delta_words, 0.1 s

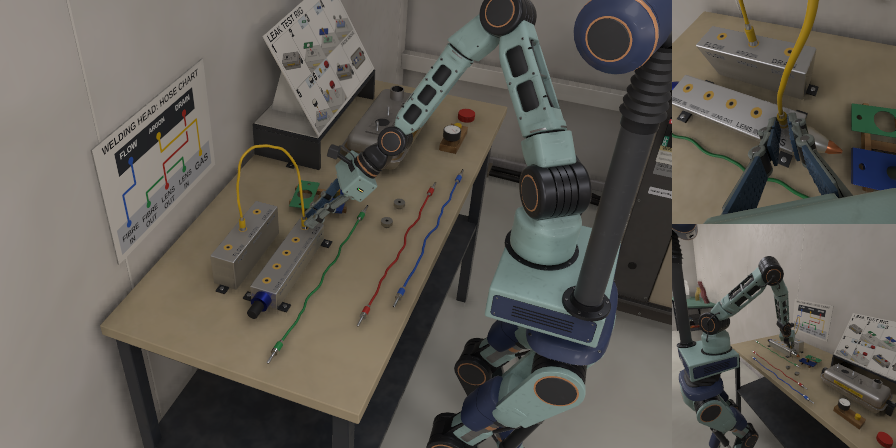R -51 1124 1409, -66 75 -5, -18 -10 98, 14. Base. Camera 1204, 0 63 78, 100 0 0

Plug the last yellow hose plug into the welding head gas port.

R up 2 open 18 B500500500
